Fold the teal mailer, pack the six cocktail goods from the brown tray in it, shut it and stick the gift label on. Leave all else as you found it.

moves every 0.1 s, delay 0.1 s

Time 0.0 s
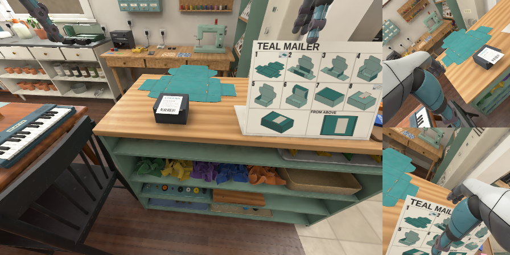C543 R576515358500600501535499594119t521487652i530630654m506630655e637517261 L411517335500600500466500406119t521514652i530370654m506370654e332543273 E519542

hold
R500498500 L500498500
R500493499e499493499 L500493499e500494500
R500486499e499486497 L499486499e500488500
R500479499e498480497 L499480499e500482499
R500475499e497477497 L500477499e500477499
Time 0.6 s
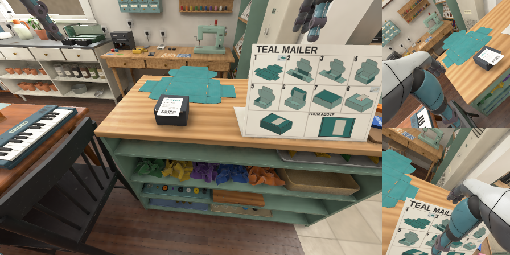C543 R576514359500600501535499594119t521487652i530630654m506630655e637518261 L411516336500600500466500406119t521514652i530370654m506370654e332544274 E519542

R499472499501500500500e497475497 L500474499501500500500e500473498
R500477500e498478497 L500476500e499476498
R500482500e498482498 L500482500e500481498
R500481500e498480498 L500481500e499480498
R500480500e498479498 L500480500e499479498
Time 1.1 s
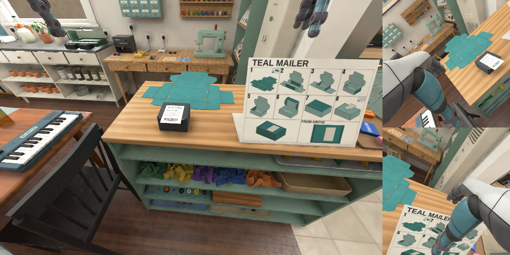C542 R577512361500600501535499594119t521487652i530630654m506630655e637517263 L412515338500600500466500406119t521514652i530370654m506370654e333542276 E519542

R500479500e498478497 L500479500e500479498
R500480500e498479498 L500481500e499480498
R500480500e498478498 L500480500e499479498
R500478500e498476497 L500478500e499477498
R500478500e498477497 L500478500e499477497
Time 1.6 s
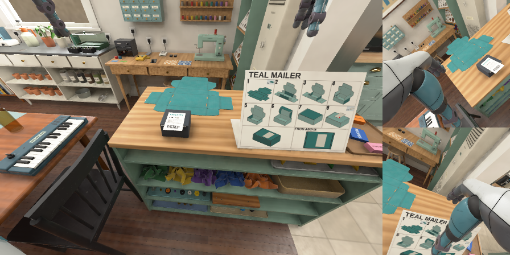C543 R578512364500600501535499594119t521487652i530630654m506630655e637517264 L413515341500600501466500406119t521514652i530370654m506370654e333542277 E519542

R500480500e498479498 L500480500e499479497
R500478500e498477497 L500478500e499477497
R500478500e498475496 L500477500e499475497
R500481500e498478497 L500480500e498477497
R500486501e499480496 L500485501e499482498
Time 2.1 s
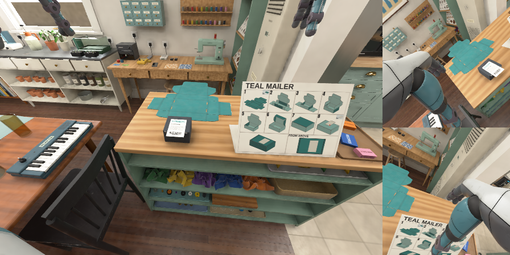C543 R579513367500600501535499594119t521487652i530630654m506630655e637516265 L414516344500600500465500406119t521514652i530370654m506370654e334541279 E519542

R500490502500500500500e500483496 L500490501e500488499
R501498502 L500496501499500500500e500494500
R501502501
R501503501499500500500 L500501501
R500497500
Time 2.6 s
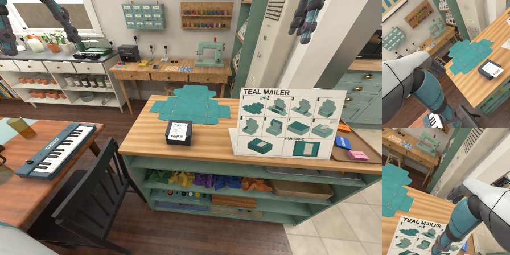C543 R580517369500600501535499594119t521487652i530630654m506630655e637517266 L415519346500600499465499406119t521514652i530370654m506370654e334542280 E519542

hold
hold
B505501503
B515504509
B528507518
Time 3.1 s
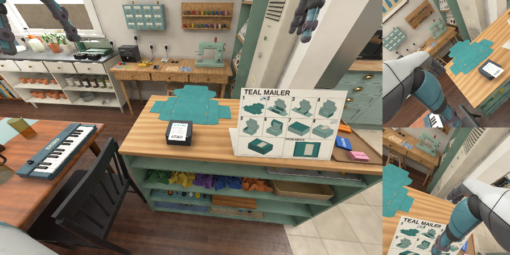C542 R580516369500600501534499594119t521487652i530630654m506630655e637517266 L415519346500600500465500406119t521514652i530370654m506370654e335542281 E519542

B541511525
B551513531
B557516535
B561517537
B562517538
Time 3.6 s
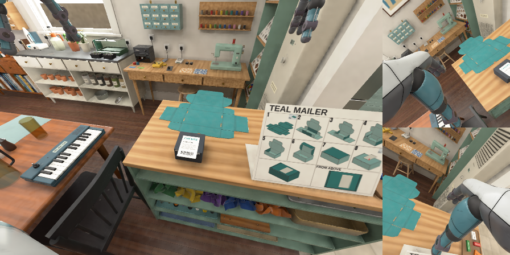C543 R580517369500600500534500594119t521486652i530630654m506630655e637516260 L415519346500600500465499406119t521514652i530370654m506370654e335542279 E519542

B560516537
B555515535
B548513530
B538510524
B526507516
